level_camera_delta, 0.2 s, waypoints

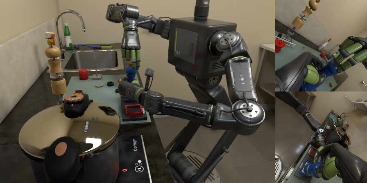R -12 291 859, -1 100 2, 7 2 -100, 40, tips 14 20 124, 24 74 126, 6 74 126, -10 40 66, -21 39 60. L -35 358 845, 7 8 99, 100 1 -7, 13, tips 15 -33 123, 21 -59 124, 4 -63 126, -12 -62 121, -28 -85 110. Base. Camera 487, 0 44 90, 100 0 0

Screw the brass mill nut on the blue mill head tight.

R500500500499500500498t499501500i500500500m500500500r500501500l500500500 L501500502500501499537t500523501i500476501m500480499r500483501l500498500 B500500500
